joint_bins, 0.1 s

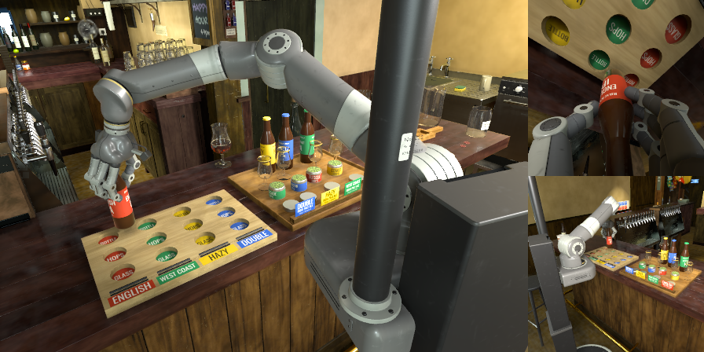R joints -17 60 60 69 -75 73 -85, 555 566 170, 13 24 -96, -77 64 5, 50, tips 0 -38 175, 30 22 178, 0 36 178, -30 22 178. Torso joints 987. Base. Camera -376 403 622, 85 -25 -46, -29 -95 -4

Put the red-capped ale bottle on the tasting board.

120 131 126 121 127 129 124 60 128 128 128 128 128 128 128 128 128 128 128 128 128 128 128 128
